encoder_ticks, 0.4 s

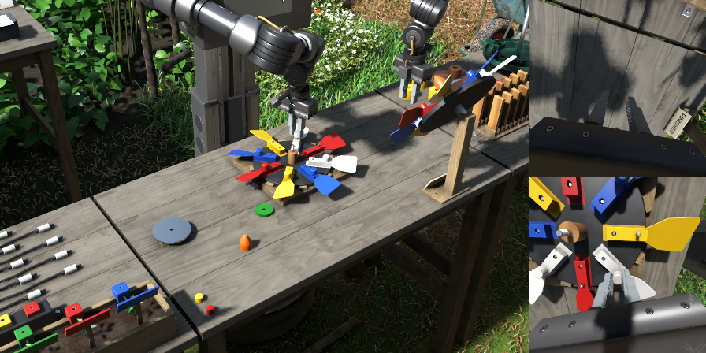R joints 79 -20 -117 109 -71 -17 106, 263 57 75, 0 0 -100, -93 -37 0, 18. L joints 99 65 -125 130 -66 -14 -110, 350 401 145, 0 0 -100, 99 15 0, 32. Torso joints 883. Base. Camera 1664 -814 1119, -71 38 -59, 48 88 0
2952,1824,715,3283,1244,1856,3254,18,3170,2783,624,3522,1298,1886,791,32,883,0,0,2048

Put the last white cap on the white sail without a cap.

2939,1826,704,3271,1251,1847,3242,0,3170,2783,624,3522,1298,1886,791,32,883,0,0,2048
